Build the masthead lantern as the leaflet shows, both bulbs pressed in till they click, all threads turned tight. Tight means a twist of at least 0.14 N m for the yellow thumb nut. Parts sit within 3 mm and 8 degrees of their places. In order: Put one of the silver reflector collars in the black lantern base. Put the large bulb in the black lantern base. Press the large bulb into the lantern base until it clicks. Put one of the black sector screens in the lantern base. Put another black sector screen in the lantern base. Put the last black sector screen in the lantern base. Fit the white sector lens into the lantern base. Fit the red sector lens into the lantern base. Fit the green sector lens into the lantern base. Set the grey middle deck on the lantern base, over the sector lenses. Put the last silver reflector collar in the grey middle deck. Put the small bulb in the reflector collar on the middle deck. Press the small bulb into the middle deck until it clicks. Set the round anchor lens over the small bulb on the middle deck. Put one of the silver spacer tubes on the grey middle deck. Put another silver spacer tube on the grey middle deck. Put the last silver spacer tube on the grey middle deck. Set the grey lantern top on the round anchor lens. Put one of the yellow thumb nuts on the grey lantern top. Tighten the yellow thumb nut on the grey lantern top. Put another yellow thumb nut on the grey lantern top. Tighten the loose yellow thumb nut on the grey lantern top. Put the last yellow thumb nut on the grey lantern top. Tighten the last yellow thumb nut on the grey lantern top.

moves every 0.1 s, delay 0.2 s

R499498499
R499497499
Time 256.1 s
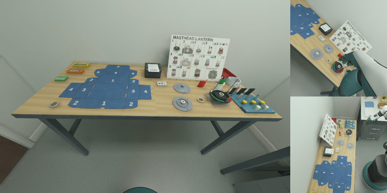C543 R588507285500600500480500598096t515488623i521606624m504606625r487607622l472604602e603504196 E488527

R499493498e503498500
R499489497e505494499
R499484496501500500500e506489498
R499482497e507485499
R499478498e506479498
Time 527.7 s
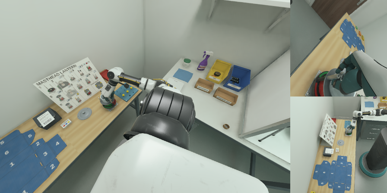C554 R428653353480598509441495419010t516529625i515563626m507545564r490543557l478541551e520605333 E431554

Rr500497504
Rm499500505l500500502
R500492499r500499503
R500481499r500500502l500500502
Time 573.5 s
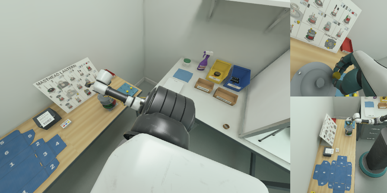C554 R421645372500600500457500590013t514533624i524561625m506561625r490541557l478541551e498623312 E431554

R499498499500555499500t505522492
R500498499500555499500t505525491i498487496m500487495
R501497498501547499500t505525490i498487495m500487494
R501497498501528499500
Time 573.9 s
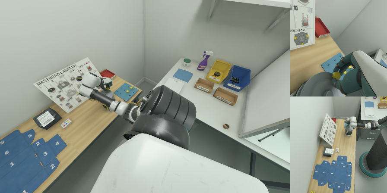C554 R421645373499600499529501596013t514533624i524561625m506561625r490543556l478542551e477620305 E431554

R501497498500511499500t504521492i498489496m499489495
Rt504519493
Rt504518494i498490497m499490496
Rt503517494i498491497m500491496
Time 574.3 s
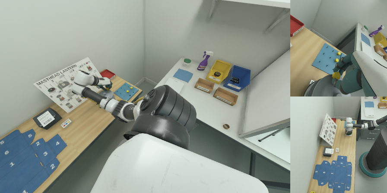C554 R422645373500600500567500575013t515533624i524561625m506561625r490543556l478542551e468615306 E431554

Rt502516495m500492497
Rt502515495i498491497
R501497499t502514496m499493497
Ri499492498
Rt501513496
Rm500494497
Rt501512497i498493498
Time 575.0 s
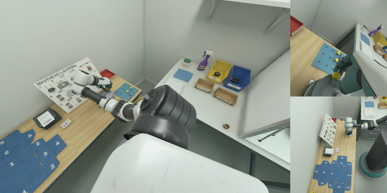C554 R422645373500600500567500574014t516532624i524561625m506560625r490543556l478542551e467614306 E431554

Rt501509497i499495498m500496498
R501497499500497500500t500504499i500498499m500498499
R501498498500493500500t500499500i500501500m500501500
R502498498500479500500t500498500i500503500m500503500
R503498498500461500500t500497500i500504500m500504500
R503498499500450501500
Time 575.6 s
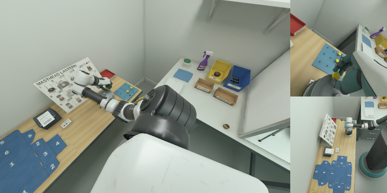C554 R422645373500600500562500579017t516530625i524562626m506561625r490543556l478542551e468615306 E431554

R502498500500446501500i500502500m500502500
R501498500501446500500r500499502l500499501
R500498500501446500500t499500500m500501500r500498506l501498505
R499499499500446501500i499500500r500499504l500498504
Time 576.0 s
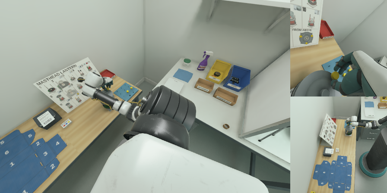C554 R422645373500600500499500600023t516528624i524566625m506565625r490543556l478542551e484622306 E431554

R499498499499446501500r500499506l501499505
R499498499499446500500r500499505l501499504
R499498499499446500500r500498503l501499504
R499499499499448501500r500500502l500500502
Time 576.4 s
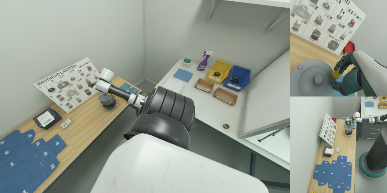C554 R422645373501600500432500573023t515528624i524566625m506566625r490541563l478540556e505620317 E431554

R499499500499451501500r500500501l500500501
R499498500499453501500
R498497500499453500500
R498498499499452500500
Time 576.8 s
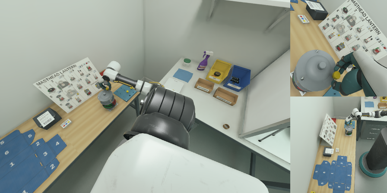C554 R422645373501600501401501511023t515528624i523566625m506566625r490540566l478539559e514609331 E431554

R498498499499451500500
R499498498500449500500
R500498498500448501500
R502498497500451500500
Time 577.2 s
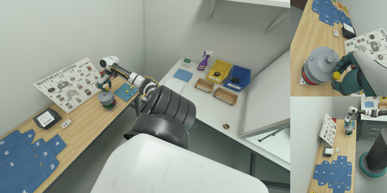C554 R421645373501600500415501448023t515528624i523566625m506566625r490540566l478539559e502603335 E431554

R502497496500468500500
hold
hold
R502498499500500499500
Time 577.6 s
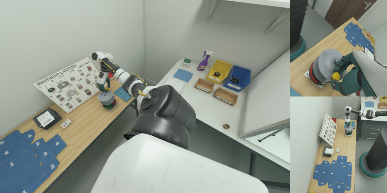C554 R422645372499600500454500411023t515528625i523566625m506566625r490540566l478539559e481597335 E431554

hold
hold
hold
hold
